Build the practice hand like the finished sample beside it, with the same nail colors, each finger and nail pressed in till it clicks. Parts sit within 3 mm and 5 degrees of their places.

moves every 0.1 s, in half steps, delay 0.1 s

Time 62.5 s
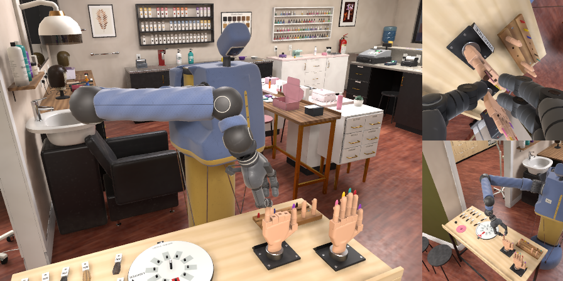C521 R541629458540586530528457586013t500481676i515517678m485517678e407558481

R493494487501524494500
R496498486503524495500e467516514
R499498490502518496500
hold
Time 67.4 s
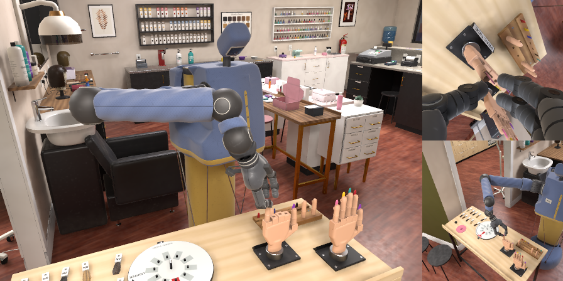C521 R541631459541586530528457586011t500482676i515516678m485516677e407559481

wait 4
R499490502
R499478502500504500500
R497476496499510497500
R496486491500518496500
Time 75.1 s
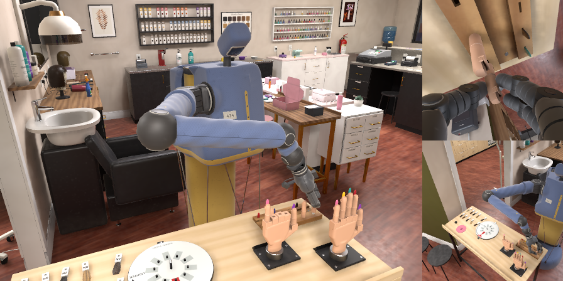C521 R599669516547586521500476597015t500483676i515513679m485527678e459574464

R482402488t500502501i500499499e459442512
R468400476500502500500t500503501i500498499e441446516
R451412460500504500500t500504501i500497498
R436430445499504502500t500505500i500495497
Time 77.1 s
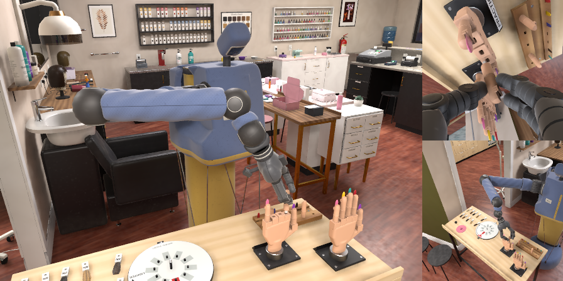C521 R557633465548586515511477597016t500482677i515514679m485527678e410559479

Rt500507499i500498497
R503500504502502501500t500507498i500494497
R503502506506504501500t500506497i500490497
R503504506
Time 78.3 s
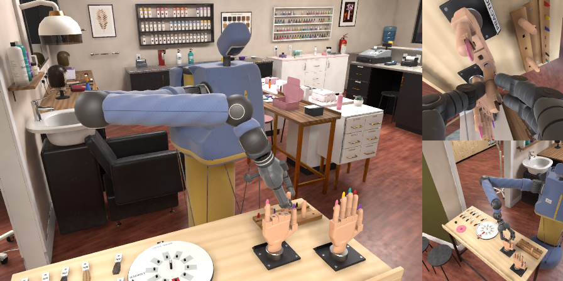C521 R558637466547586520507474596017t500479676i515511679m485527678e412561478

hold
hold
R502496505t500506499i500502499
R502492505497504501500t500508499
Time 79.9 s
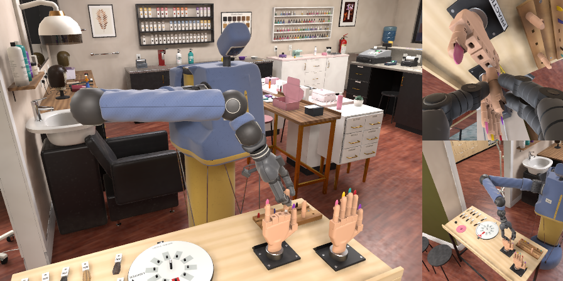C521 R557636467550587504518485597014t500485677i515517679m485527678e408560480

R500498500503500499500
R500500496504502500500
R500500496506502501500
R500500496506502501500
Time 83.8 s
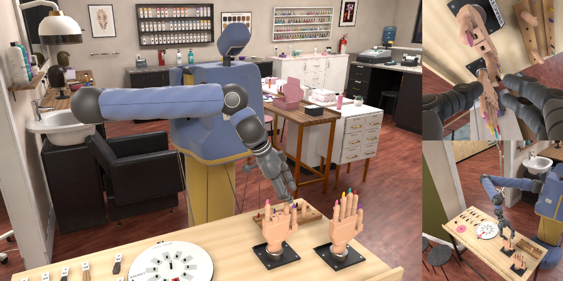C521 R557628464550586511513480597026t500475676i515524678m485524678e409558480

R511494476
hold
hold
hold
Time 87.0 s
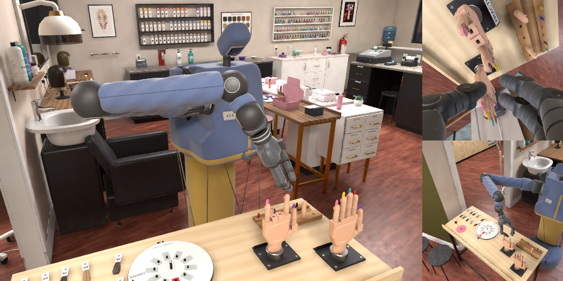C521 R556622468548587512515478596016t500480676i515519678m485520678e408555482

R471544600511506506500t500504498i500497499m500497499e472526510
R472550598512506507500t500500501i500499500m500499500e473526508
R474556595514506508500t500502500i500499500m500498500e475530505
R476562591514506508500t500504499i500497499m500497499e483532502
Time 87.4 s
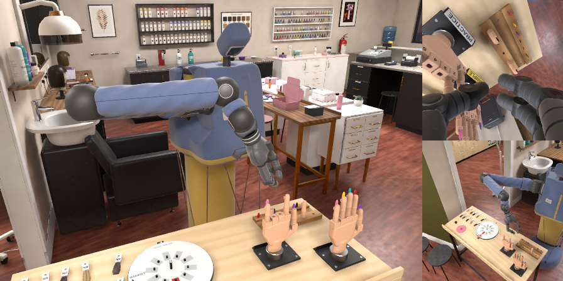C521 R549631488545588516521472594011t500483675i515516677m485517677e402558484

R478570586514508508500t500499501i500501501m500500501e487534500
R481580576514508508500t500498501i500501501e490538497
R485586565512508507500e498540495
R490592552511506506500t500498500e500546491
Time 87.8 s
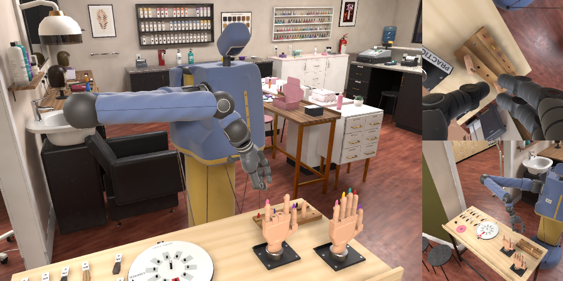C521 R545646506542588522529464589010t500483676i515516678m485517678e401564483

R493598537509504505500e506548489
R498598520507504504500e508550489
R501594507e507548490
R503582499e504544493
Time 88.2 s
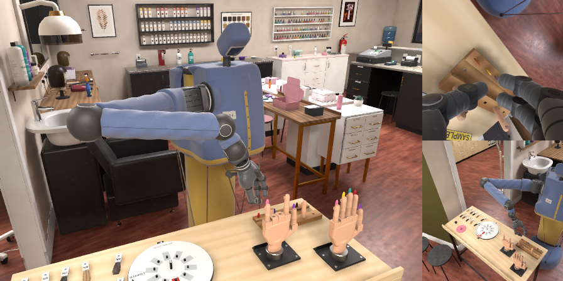C521 R543666513539588526533460585013t500482676i515517678m485517678e403573480

R502562496e502536496
R505536496e501524498
R503514499e497508501
hold
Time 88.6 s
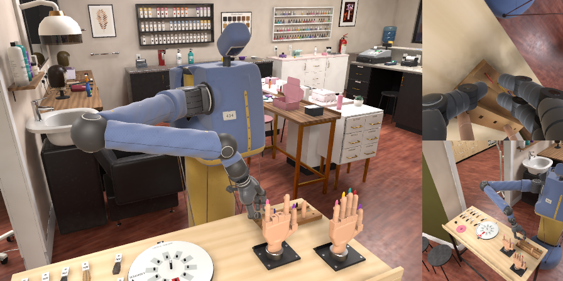C521 R544680512539588527534459585013t500481676i515517678m485517678e405580478

hold
hold
Rt500505500i500495500m500494500
hold
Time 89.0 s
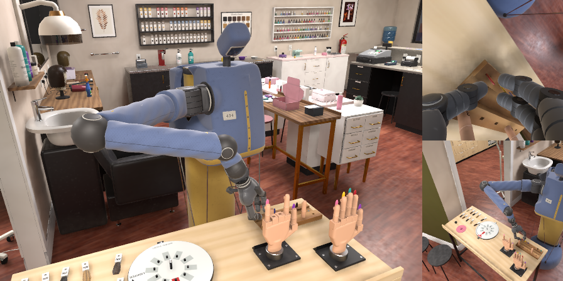C521 R544681512540588526534459585013t500481676i515517678m485517678e405580478

Ri500495500
Rt500505500i500495500m500494500
Rt500505500i500495500m500494500
Rt500505500i500495500
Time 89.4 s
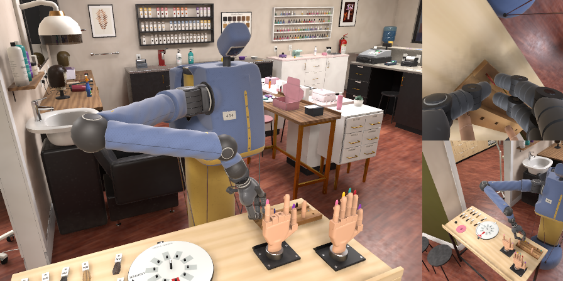C521 R544681512540588526534459585001t500488677i515511678m485510679e405580478

Rt500502499i500498499m500498499
Rt500504498i500496498m500496498
Rt500507497i500493497m500494497
Rt500508497m500493498
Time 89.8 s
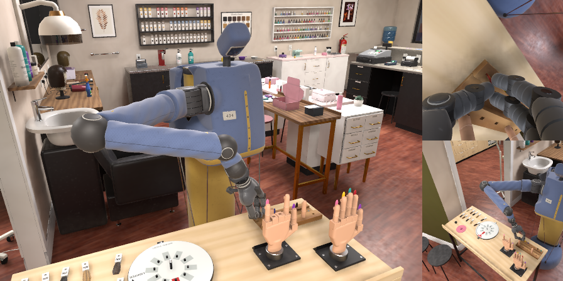C521 R544681512540588526534459585000t500491676i515507677m485506678e405580478

R501490503m500494498
R501476503
R502450496
R506424485501500498500
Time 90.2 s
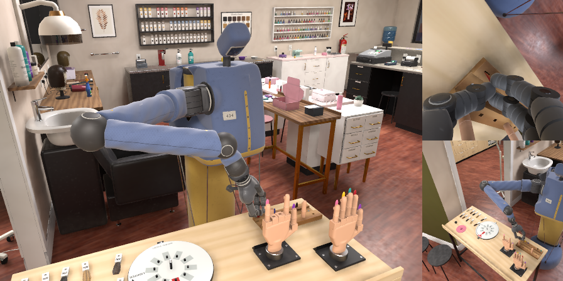C521 R544678512540588526534459585000t500493676i515506677m485504677e405579479

R510406469502502496500e478464515
R512404457502502496500e481462515
R515402447502502496500e484466512
R518406442502502496500e491472509
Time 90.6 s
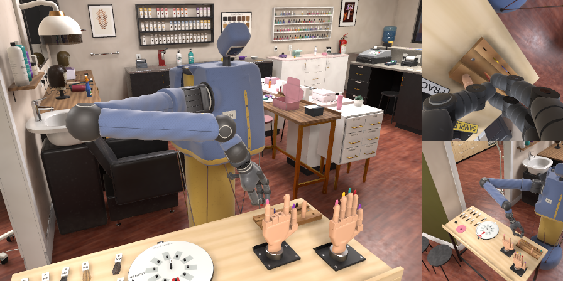C521 R545659505542587527534458584000t500493676i515506677m485504677e402572481

R518408437503502495500e495472509
R520410434503502495500e499470506
R521414432503502495500
R522416430500502496500
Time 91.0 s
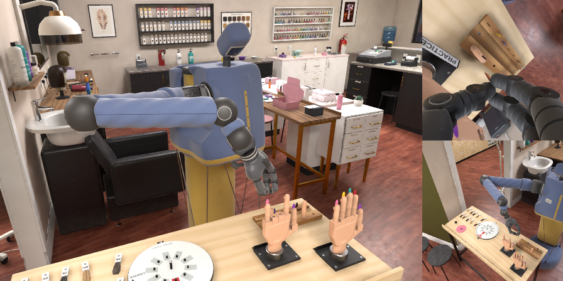C521 R549640491546585528533455583000t500493676i515506677m485504677e401565482

R524420426500502496500
R525422425500502496500
R525436429500502496500e522478494
R522454442500502496500e519482494
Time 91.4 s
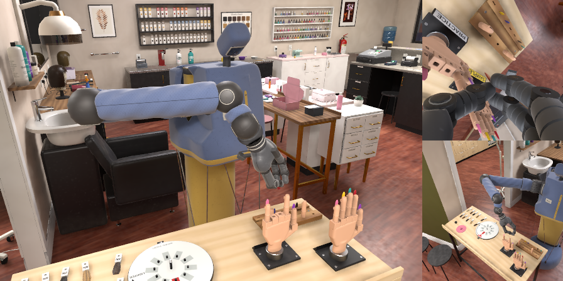C521 R554624474549583528533453582000t500493676i515506677m485504677e405560481

R516486458501502498500
R508518477
R505530491
hold
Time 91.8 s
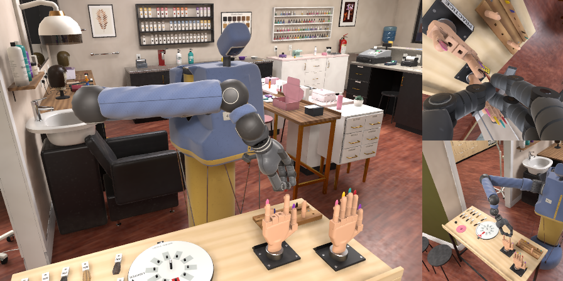C521 R556623466550582529533452581000t500493676i515506677m485504677e409558480

hold
hold
hold
R502498501497502501500
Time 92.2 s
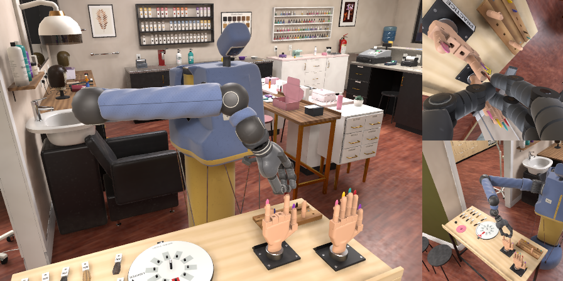C521 R557624466550582528533452581000t500493676i515506677m485504677e409559480

R503500499495502502500
hold
R502500501
R502502501
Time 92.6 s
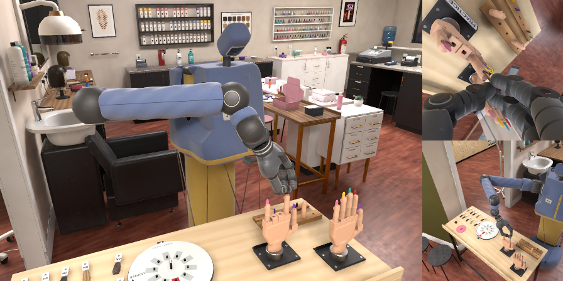C521 R557625465550583526534454582000t500493676i515506677m485504677e410558480

R501502503499500502500
R501500503497500505500
R503498504495498509500
R506498506497496514500
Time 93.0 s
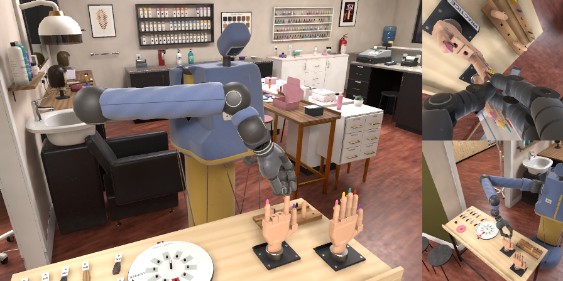C521 R557626465549584525535455582000t500493676i515506677m485504677e411558479

R511500506498490520500
R512502504500480516500
R508502502504474509500e552474487
R502500501504480502500
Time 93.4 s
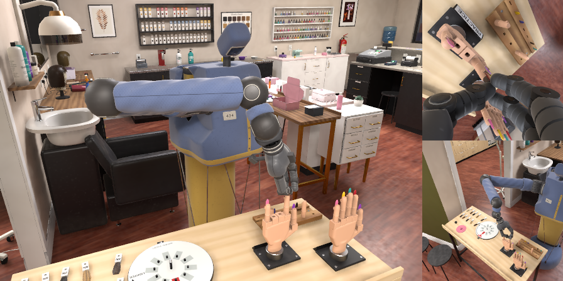C521 R558627466536589529531459586000t500493676i515506677m485504677e421552476

hold
hold
R500496504499500502500
hold
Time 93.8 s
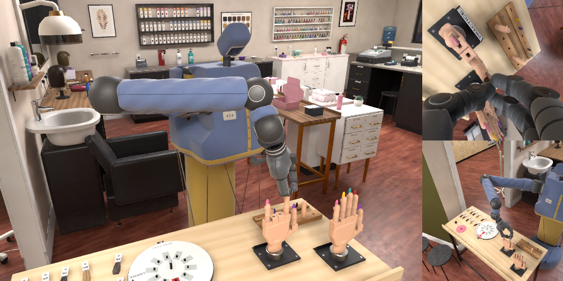C521 R558627465534588532525458587000t500493676i515506677m485504677e425550476

R503498504
hold
R501498503
hold
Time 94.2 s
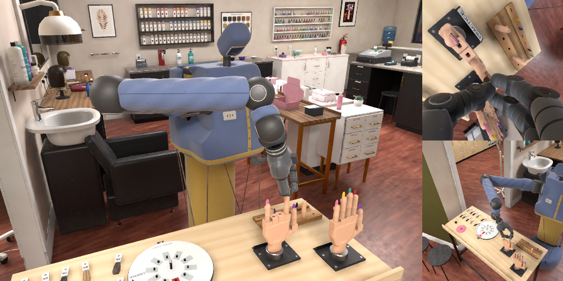C521 R558627466533589532525459587000t500493676i515506677m485504677e425550476

R501498503
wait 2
Rt500503499i500497499m500497499
Rt500499500i500499500m500499500
Rt500498500i500502500m500502500
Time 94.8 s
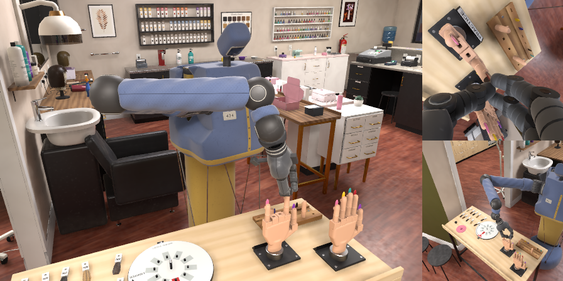C521 R558627465533589532525459587000t500493676i515506677m485505677e425550476

Rt500497500i500503500m500503500
Rt500496500i500504500m500504500
Rt500491500i500509500m500510500
Rt500489501i500508500m500510500
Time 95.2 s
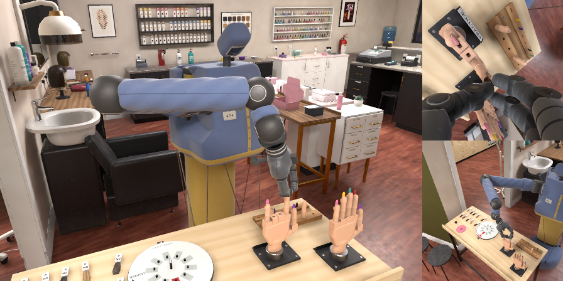C521 R558627465533589532525459587000t500490675i515509678m485507678e425550476

Rt500488501
Rt500496501
Ri500502500
Rt500502500
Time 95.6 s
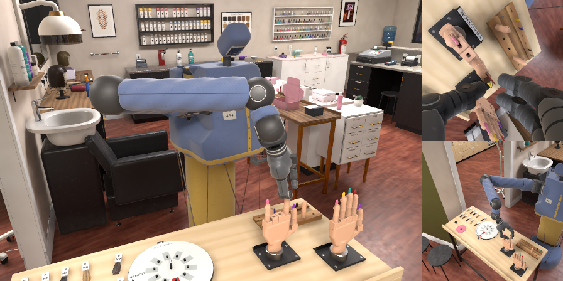C521 R558627465533589532525459587014t500480677i515517678m485517678e425550476

hold
Rt500501500
hold
R499490502
R499478502500502500500
R498474499499506497500m500501500
R497484496501514494500
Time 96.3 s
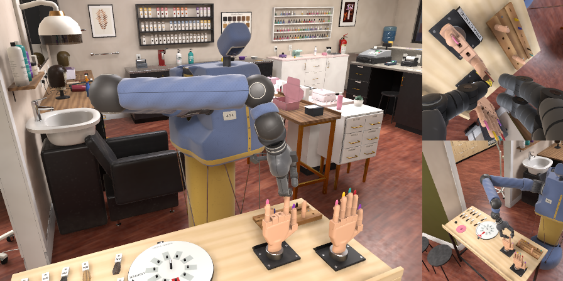C521 R558624465534588532526458587014t500481676i515518678m485517678e425549476

R496494491500518491500
R494498490500520491500
R496498491500520491500
R496496491500520491500
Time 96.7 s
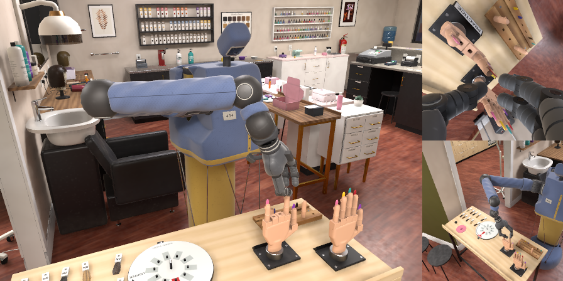C521 R557623463543586527535457583014t500481676i515518678m485518678e418553477

R497496494499514493500
R498498499500506496500
hold
hold
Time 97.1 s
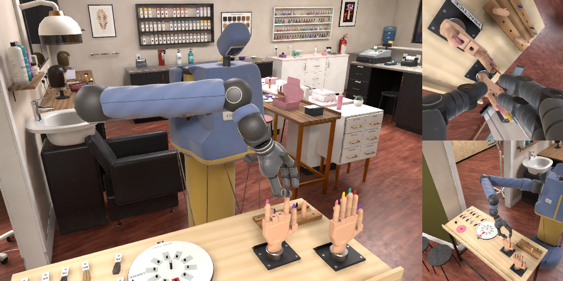C521 R557623461548584524539455580014t500481676i515518678m485518678e412557479

hold
R500502504
R500508504
R500512504
R501512503
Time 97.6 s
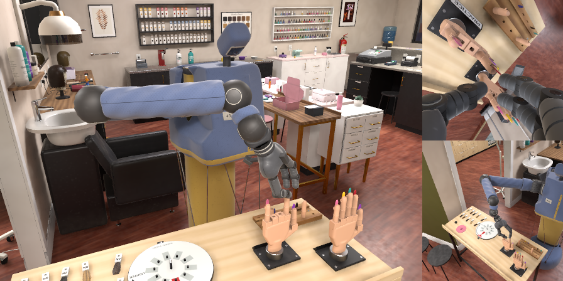C521 R556624461548584524539455580014t500481676i515518678m485518678e412558479

R503510504
R501512503
R501516503i500498501e497502501
R502520501e500502500
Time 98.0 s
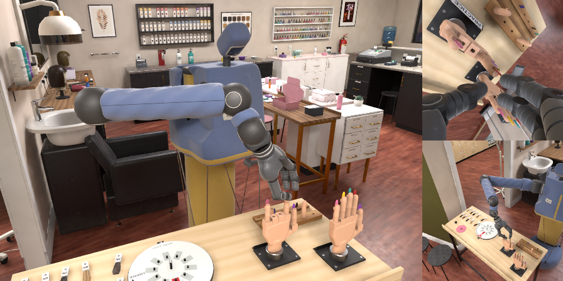C521 R556626461549584524539454580015t500481676i515519677m485518678e412559479

Ri500496501e501508498
R503516504i500495501
R503506506i500494501
R503494506i500493501
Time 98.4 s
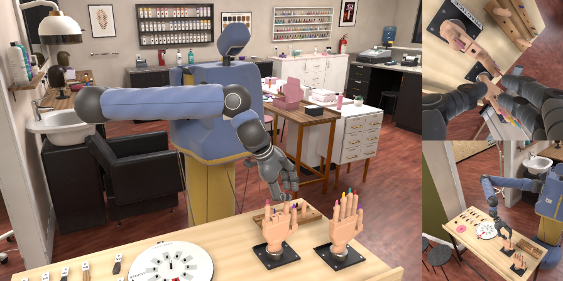C521 R556626461549584525539453579016t500481676i515521677m485518678e412558479

R503484506i500493501
R502478505
R502482505i500496500
Ri500501499
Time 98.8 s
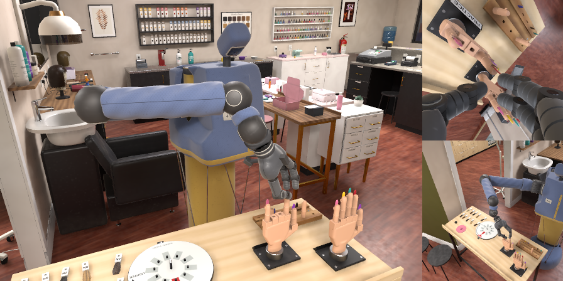C521 R557624461548584524539454580013t500481676i515515679m485518678e412557479

R500496504i500503499
hold
hold
hold
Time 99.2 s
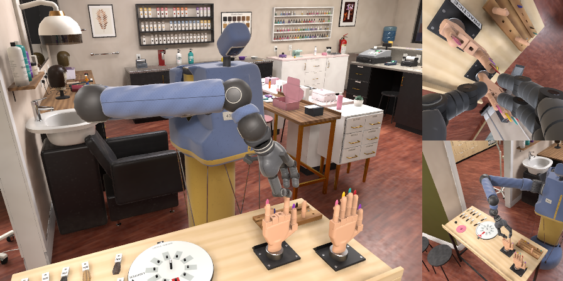C521 R556623461548584524539455580013t500481676i515517678m485518678e412557479

R502470505t500491500i500509500m500508500
R505446512t500483500i500517500m500517500
R512446529496496500500t500480500i500520500m500520500e504476505
R521470550494490499500i500515500e508480502
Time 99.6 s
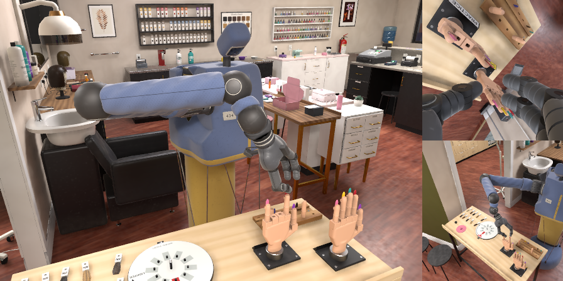C521 R557617462549584524539455580034t500470677i515527678m485527678e412555480

R534502573492486498500
R541530588490482497500
R544548594488482496500
R547552594488480496500e527516483
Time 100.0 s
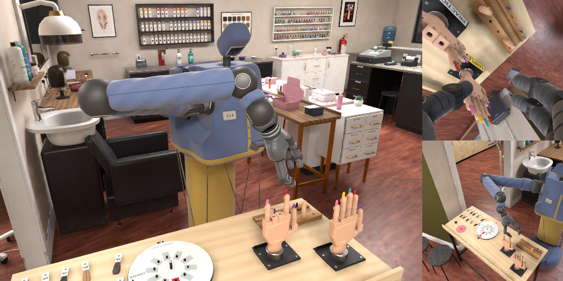C521 R564619477547585523530460587056t500460677i515538678m485538678e415553479

R550554593487480495500e537512481
R552558589488480493500e544514481
R555562584489480494500
R557566576488480496500
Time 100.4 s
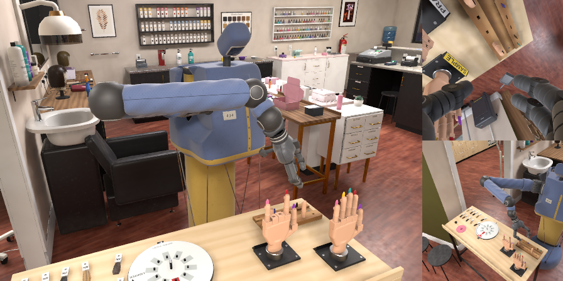C521 R574631496547586522516468593056t500460677i515538678m485539678e424554475

R554574568488482496500
R548582558491484495500e560534478
R536588542493488496500e547542480
R523592528495492497500e536550483
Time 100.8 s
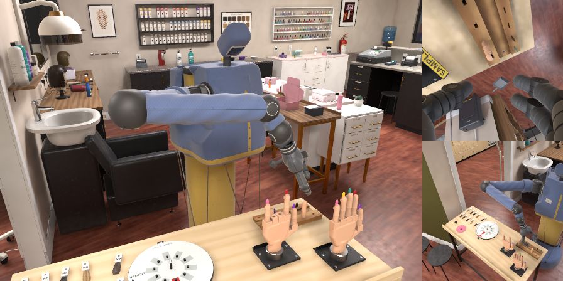C521 R585648509546586521503474597056t500460677i515538678m485539678e439559469

R511594517496496498500e519558485
R506588510e508556489
R502574505e500552491
R501556503e497542494
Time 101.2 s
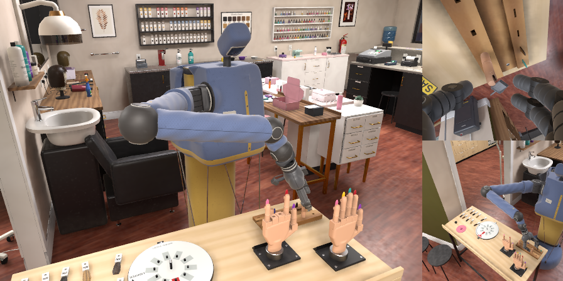C521 R588667511546586521500476597056t500460677i515538678m485539678e446569466

R499532502e495522497
hold
hold
hold
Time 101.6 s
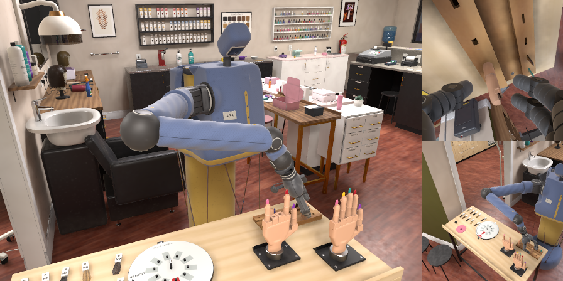C521 R587673511546586521500476597056t500460677i515538678m485539678e447574465

R502498501500498500500
hold
R501498503t500509502i500494502
hold
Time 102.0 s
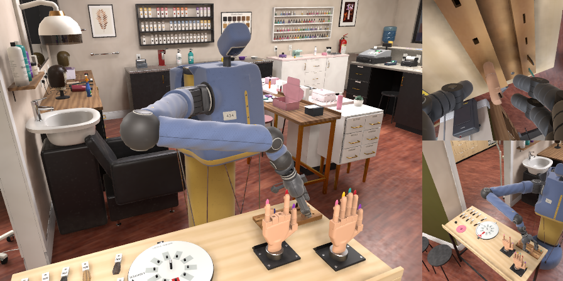C521 R588673511546586521499476597056t500460677i515538678m485539678e447574465

Rt500510501i500494502
Rt500512500i500492501
Rt500513499i500491500
Rt500513498i500491499
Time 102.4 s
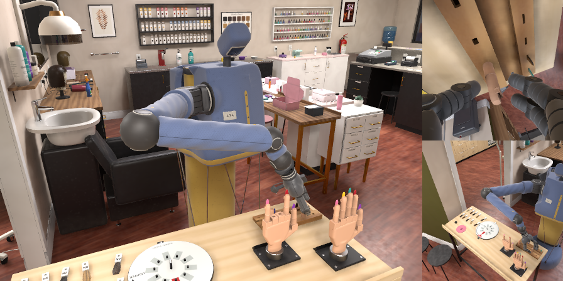C521 R588673511546586521499476597039t500473678i515531680m485539678e447574465

Ri500490499
Ri500490499
Ri500491499
Rt500501500i500492498
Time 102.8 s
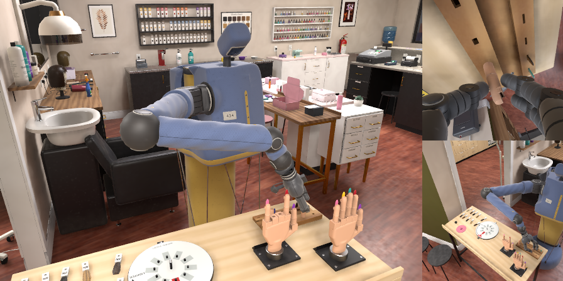C521 R588673511546586521499476597023t500483676i515519679m485539678e447574465

Ri500493498
Ri500490497
Rt500503500i500490498
R501490503t500504500i500490498
